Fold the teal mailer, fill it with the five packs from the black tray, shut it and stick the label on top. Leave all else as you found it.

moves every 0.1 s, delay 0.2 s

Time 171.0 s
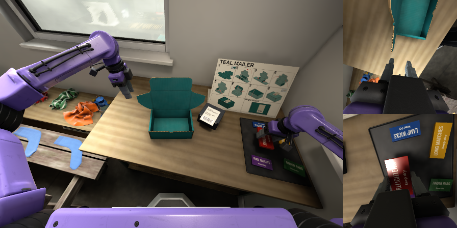C552 R613634322504598517597500475057e635577233 L451601358512599499501499400033e396555291 E500552

R430485516500494500500
R428492516500494500500
R428495516501494500500
R428497517500495501500e484479558
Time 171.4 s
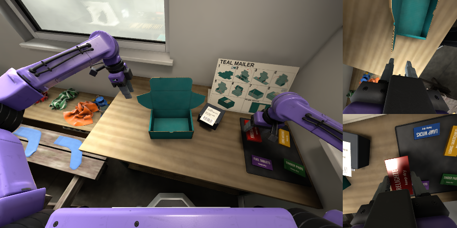C552 R594628326504599517598500480057e635573243 L451601358512599499501499400033e396555291 E500552

R428498517500495501500e479481559
R427499517500495501500e473484561
R427500516500495501500e467483560
R427500517501495501500e462484558
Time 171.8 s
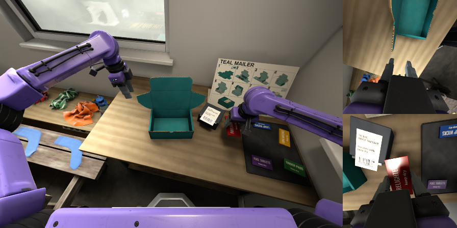C552 R569627332503599517599499486057e628564266 L451601358512599499501499400033e396555291 E500552

R427500517501494501500e457485555
R428500518501494501500e451488553
R428501518501495501500e448491549
R428503518501495501500e445495545
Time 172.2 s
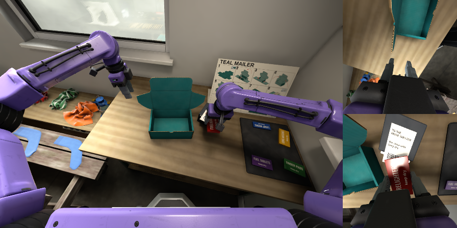C552 R546627337502599517600500492057e615559284 L451601358512599499501499400033e396555291 E500552

R428503517501495501500e442498541
R431503517501495501500e443500535
R437503515500495501500e445502529
R453502512e458504520
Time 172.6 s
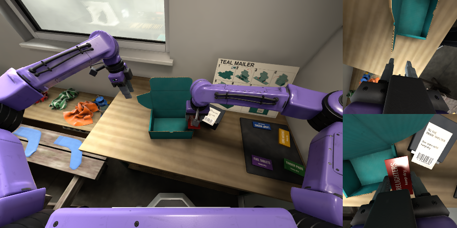C552 R523628343501599517600500497057e597558298 L451601358512599499501499400033e396555290 E500552

R469502508
R486501504501499501500
R495500502
hold
